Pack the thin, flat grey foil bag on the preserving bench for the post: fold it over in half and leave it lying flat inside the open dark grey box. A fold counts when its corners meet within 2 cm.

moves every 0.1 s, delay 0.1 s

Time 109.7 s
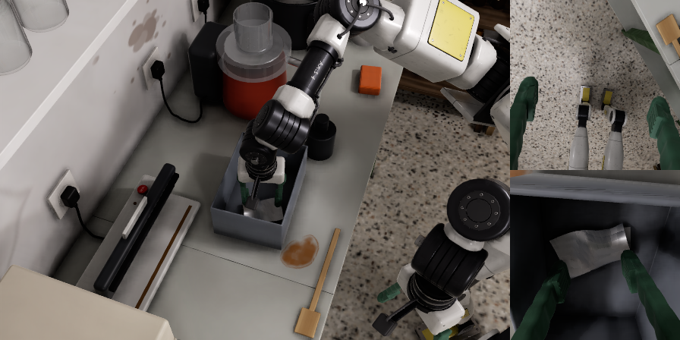C553 R499775436500599514400499503060e542672478 L560728336500600500459500591124e628650309

R500500500
hold
hold
R501503498497500500500
R502507496494500500500e496509519
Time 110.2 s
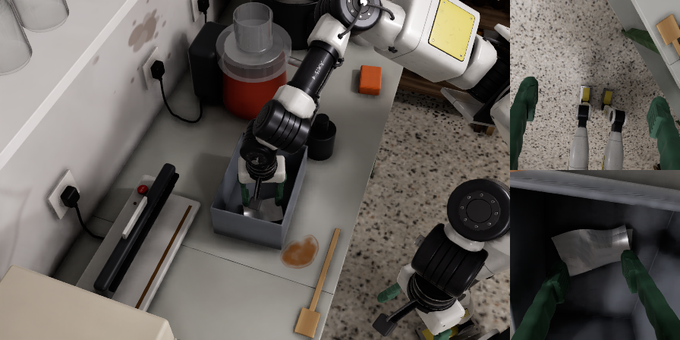C553 R499775436500599513400500499060e543672478 L560728336500600500459500591124e628650309

R502511495491501500500e493518529
R501514495490501500500
R500514496493500500500
R501512498e496512508
R501508499
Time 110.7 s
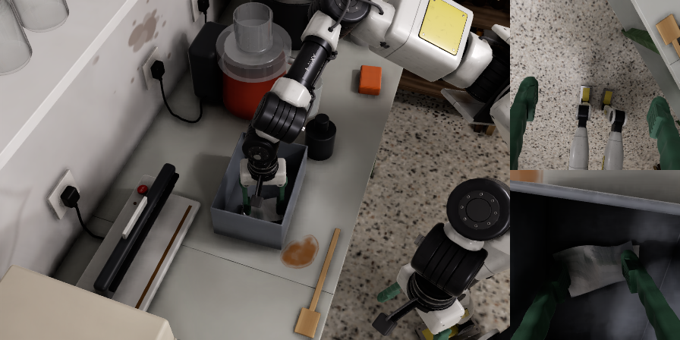C553 R500782433500600500400500499060e540679489 L560728336500600500459500591124e628650309

R500506500
R500503500
hold
R500500500
hold
R500495500
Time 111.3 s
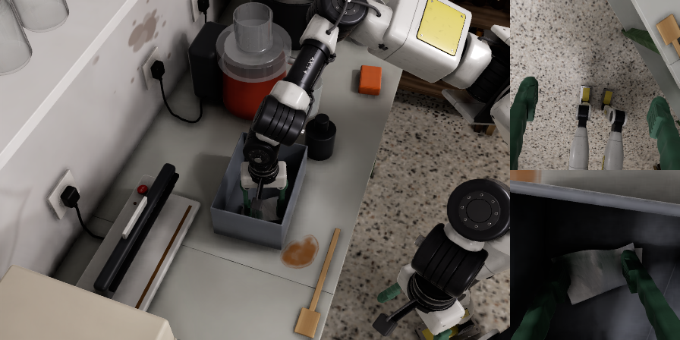C553 R500784433500600500400500499060e539681490 L560728336500600500459500591124e628650309

R500490501501500500500
R499484503504500500500
R499482505508500500500
R499485505509500500500
R499490504508500500500
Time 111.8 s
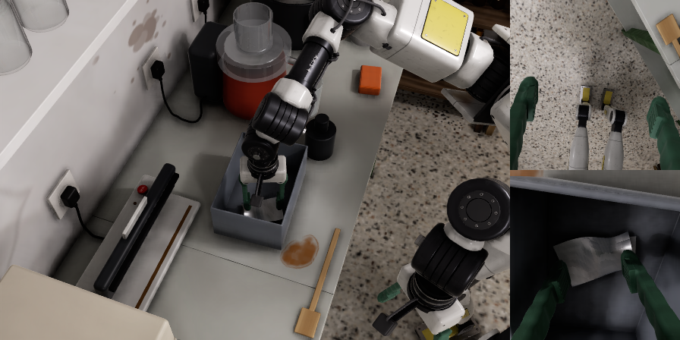C553 R500777435500600507400500499060e540677486 L560728336500600500459500591124e628650309

R499495503506500500500
hold
hold
hold
hold
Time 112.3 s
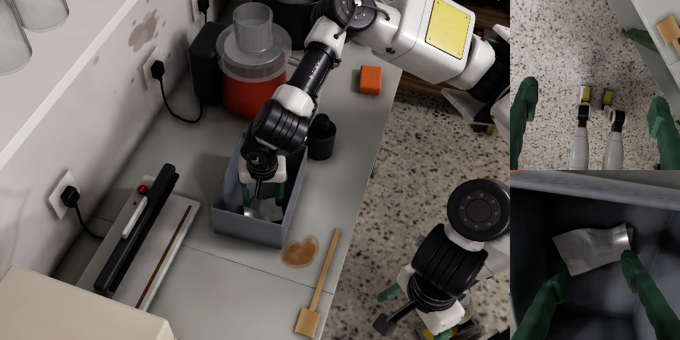C553 R500775436500599514400500499060e541675480 L560728336500600500458500591124e628650309

R500505498496500500500
R501509496493500500500
R502514496491500500500
R501517495490500500500
R500516496493500500500
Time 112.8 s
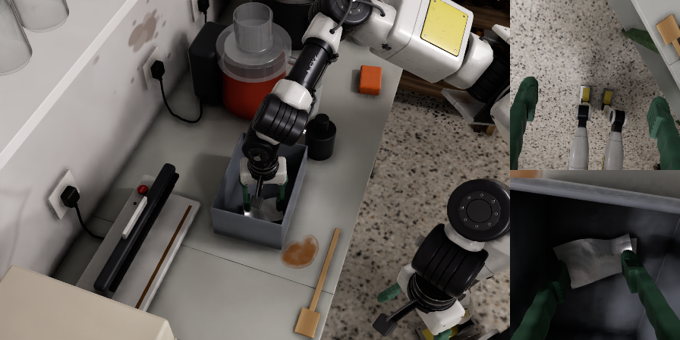C553 R500780434500600504400500499060e540678486 L560728336500600500458500591124e628650309

R500513498
R500510499
R500507500
R500504501
hold
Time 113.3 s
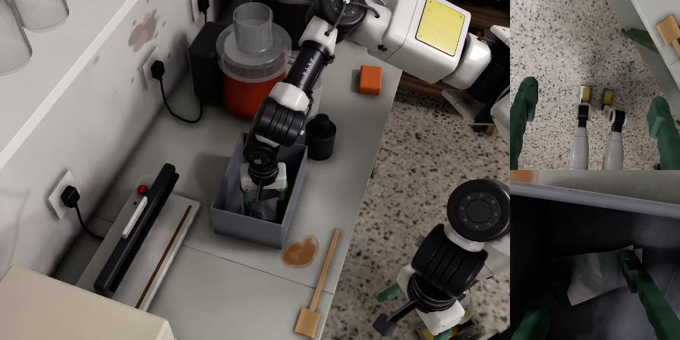C553 R500786433500600500400500499060e539683491 L560728336500600500459500591124e628650309

hold
hold
R500497500
R500493500
R500488500501500500500
R500484501502500500500
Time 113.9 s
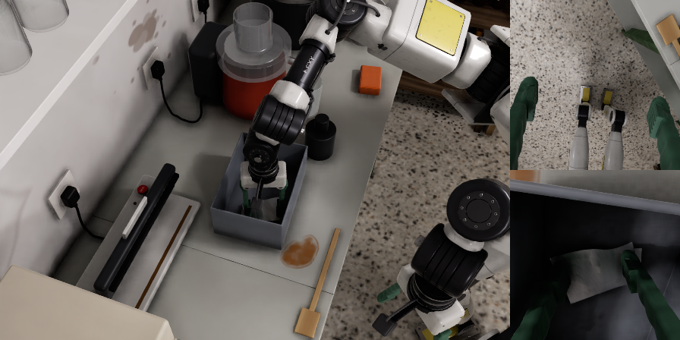C553 R500784434500600500400500499060e539682491 L560728336500600500458500591124e628650309

R499483503506500500500
R499485505509500500500
R499489505509500500500
R499492504507500500500
R499496503504500500500
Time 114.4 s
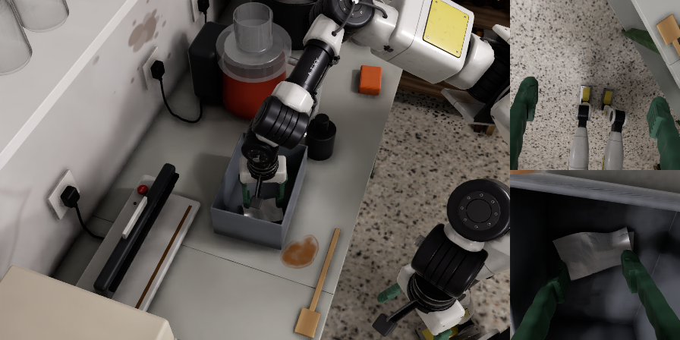C553 R499776436500599513400500499060e541676482 L560728336500600500459500591124e628650309

hold
hold
hold
R500495500499501500528
R499488501497501500500
R499480503494502500500e506489517
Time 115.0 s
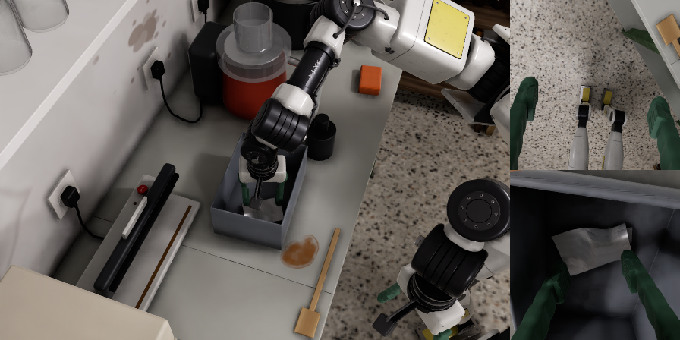C553 R499775436500599513400500500060e541675481 L560728336500600500459500591124e628650309

R499475504492504500500
R500469505490505500500
R502466505488506500500
R504468504486506501500
R507472504486506501500
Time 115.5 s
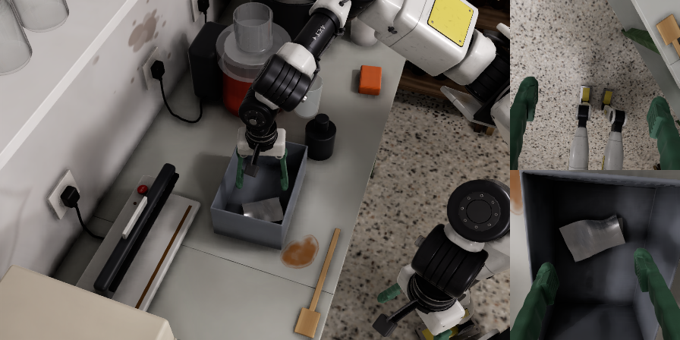C553 R499760438499600497400500507088e545670496 L560728336500600500459500591124e628650308

R509475505486506501500
R509477504486506502500
R510480503486505502500
R511484503487505502500e513522542
R510487503488505502500e511523535
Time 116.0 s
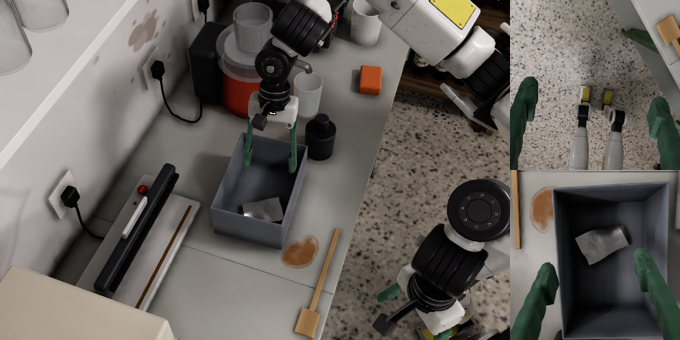C553 R504746440494595470402499519088e553674522 L560728336500600500459500591124e628650308

R508491503490504501500e510521529
R507493502493503501500e507517520
R505495501495502501500e504514513
R502497500
hold
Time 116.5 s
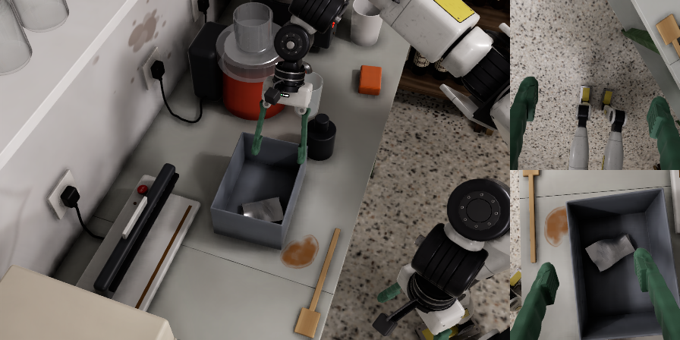C553 R509741442487589456403499526088e558685536 L560728336500600500459500591124e628650309

R500500500
hold
hold
hold
hold
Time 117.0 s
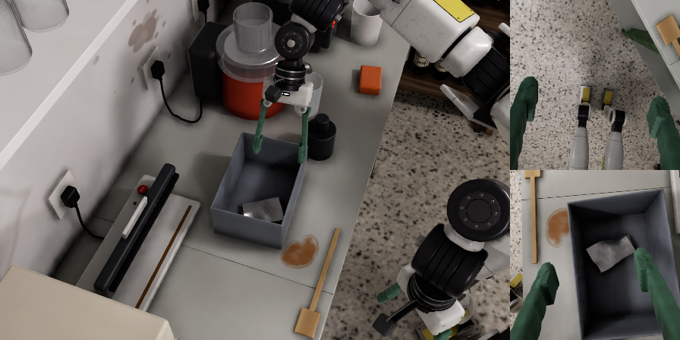C553 R509740442488589455403500526088e558685536 L560728336500600500459500591124e628650309

hold
hold
hold
hold
hold
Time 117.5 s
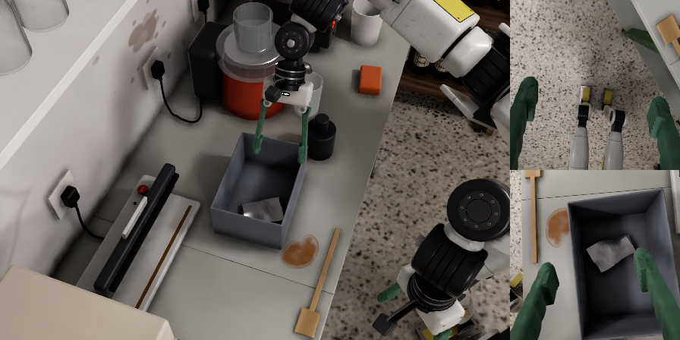C553 R509740442488589455403500526088e558685536 L560728336500600500459500591124e628650309

done
